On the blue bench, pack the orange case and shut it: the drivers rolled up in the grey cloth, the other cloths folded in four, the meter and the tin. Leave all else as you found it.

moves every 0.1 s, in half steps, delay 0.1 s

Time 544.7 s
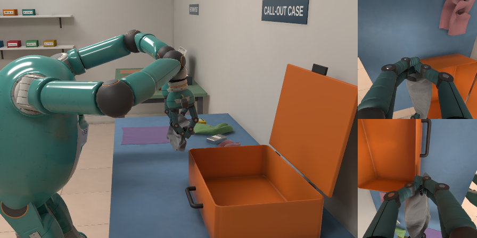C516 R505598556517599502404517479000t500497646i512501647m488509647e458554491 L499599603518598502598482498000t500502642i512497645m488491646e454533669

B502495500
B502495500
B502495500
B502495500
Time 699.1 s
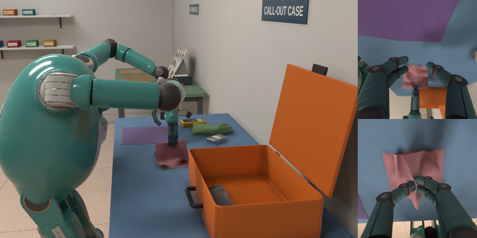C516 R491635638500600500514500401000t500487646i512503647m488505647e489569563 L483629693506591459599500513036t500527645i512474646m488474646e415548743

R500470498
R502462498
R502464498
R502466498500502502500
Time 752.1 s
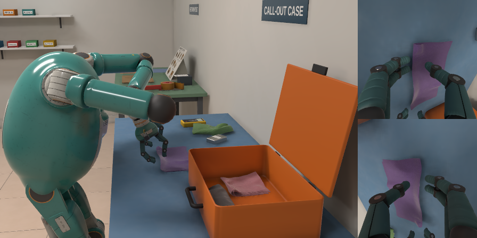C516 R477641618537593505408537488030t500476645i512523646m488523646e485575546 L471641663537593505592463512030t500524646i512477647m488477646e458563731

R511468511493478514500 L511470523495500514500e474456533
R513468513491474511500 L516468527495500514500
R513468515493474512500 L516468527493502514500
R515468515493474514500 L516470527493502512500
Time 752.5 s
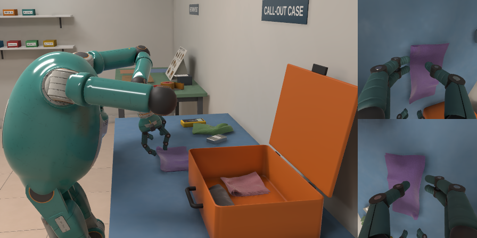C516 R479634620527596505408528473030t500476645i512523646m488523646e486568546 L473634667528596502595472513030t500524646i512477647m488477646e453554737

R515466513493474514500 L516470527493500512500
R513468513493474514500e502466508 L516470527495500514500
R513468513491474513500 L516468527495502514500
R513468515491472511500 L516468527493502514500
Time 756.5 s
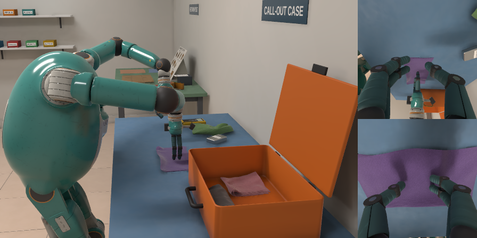C516 R495649643500600500513500401050t500466645i512533646m488533647e487574570 L484621699505594466599500513030t500524646i512477647m488477646e421546758

hold
R500502500
R500504500
R500504500
R500504500
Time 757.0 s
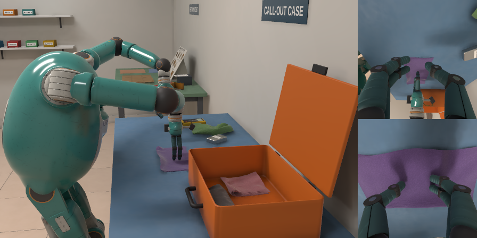C516 R495649643500600500513500401050t500466645i512533646m488533647e487574570 L484621699505594466599500513030t500524646i512477647m488477646e421546758

R500506500
R500506500
R500506500
R500506500
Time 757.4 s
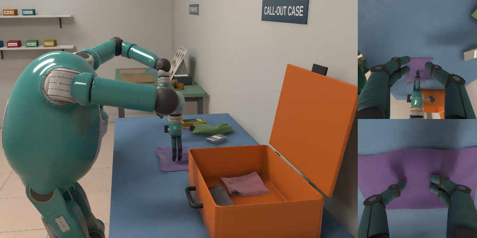C516 R495651643500600500513500401050t500466645i512533646m488533647e487575570 L484621699505594466599500513030t500524646i512477647m488477646e421546758

R500508500
hold
L502500500
hold
Ri500500501m500500501
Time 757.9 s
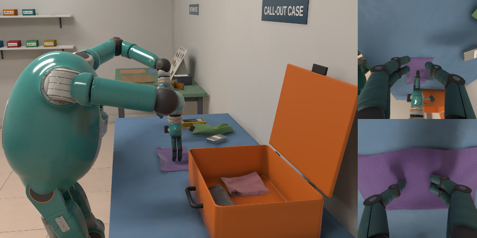C516 R495651643500600500513500401050t500466645i512533646m488533646e487575571 L484621699505594466599500513030t500524646i512477647m488477646e421546758

Rt500500501
hold
Rt500505500i500495500m500495500
hold
R500506498t500505500
Rt500505500i500495500m500495500
Rt500505500i500495500
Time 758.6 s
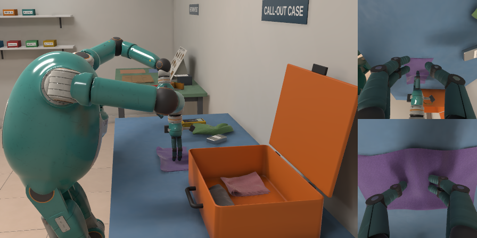C516 R495651643500600499513499401043t500470645i512530646m488530646e487575571 L484621699505594466599500513030t500524646i512477647m488477646e421547758

Rt500505500m500496500
Rt500505500i500496500m500496500
Rt500505500i500496500m500496500
Rt500505500i500496500m500496500
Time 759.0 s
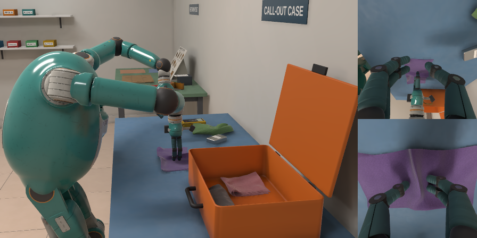C516 R495651643500600500513500401034t500476645i512526646m488527646e487575570 L484621699505594466599500513030t500524646i512477647m488477646e421546758

Rt500505500i500496500m500496500
Rt500505500i500496500m500496500
Rt500505500i500496501m500496501
Rt500505500i500496501m500496501
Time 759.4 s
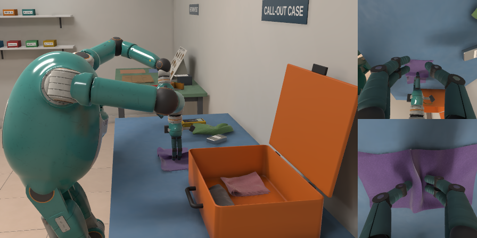C516 R495651643500600500513500401024t500481645i512522646m488523646e487575570 L484621699505594466599500513030t500524646i512477647m488477646e421546758

Rt500505500i500496501m500496501
Rt500505500i500495500m500495500
Rt500505500i500495500m500495500
Rt500505500i500495500m500495500
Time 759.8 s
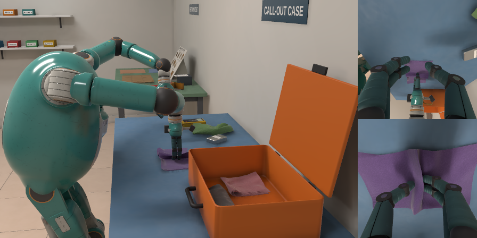C516 R495651643500600500513500401014t500487646i512518647m488518647e487575570 L484621699505594466599500513030t500524646i512477647m488477646e421546758

Rt500506500i500495500m500495500
Rt500506499i500494500m500495500
Rt500501499i500494500m500495500
Ri500494500m500494500
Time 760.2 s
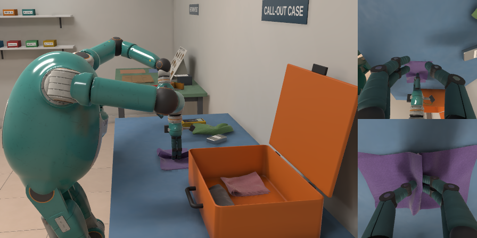C516 R495651643500600500513500401007t500491646i512514647m488515647e487575570 L484621699505594466599500513030t500524646i512477647m488477646e421546758

R500506500i500494500m500494500
Ri500494500m500494500
Ri500494500m500494500
Ri500493499m500493499
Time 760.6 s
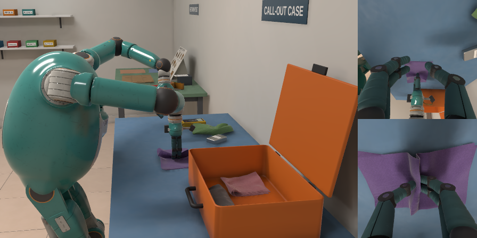C516 R495650643500600500513500401004t500488646i512509647m488510647e487575570 L484621699505594466599500513030t500524646i512477647m488477646e421546758

Rt500502499i500498499m500493499
Rm500493499
R498506500t500507497i500494498m500495498
Rt500515493i500488495m500490495
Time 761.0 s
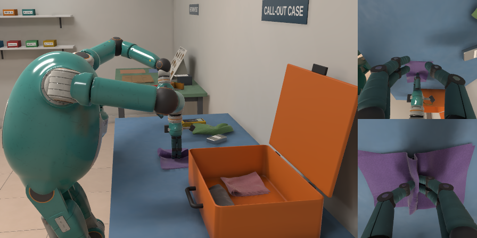C516 R495650643500600500513500401003t500487646i512507647m488506648e487575570 L484621699505594466599500513030t500524646i512477647m488477646e421546758

Rt500522489i500483492m500484492
R500506500t500524488i500482491m500483491
Rt500523488
hold
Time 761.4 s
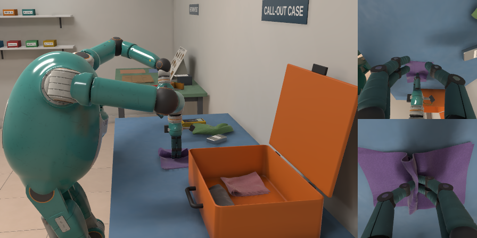C516 R495651643500600500513500401000t500488646i512506647m488505647e487575570 L484621699505594466599500513030t500524646i512477647m488477646e421546758

R500508500
Rm500484492
hold
hold
hold
R500506498
hold
hold
hold
hold
R500508500
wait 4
R500506498
hold
hold
hold
R500492500
R500482498
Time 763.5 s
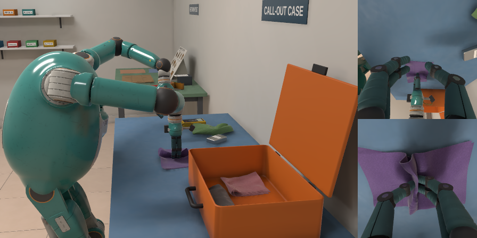C516 R495650643500600500513500401000t500488646i512506647m488505647e487575570 L484621699505594466599500513030t500524646i512477647m488477646e421546758

R500476498
R498474500
R500472502
R500472500
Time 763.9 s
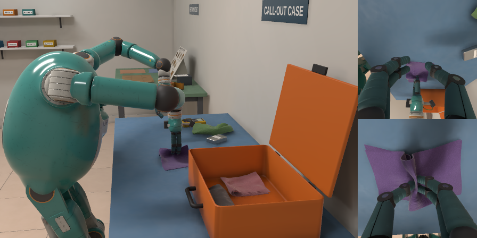C516 R494645643500600500513500401000t500488646i512505647m488505647e487572570 L484621699505594466599499513030t500524646i512477647m488477646e421546758

R500472500
R500472500
R500472500500500502500
R500474500
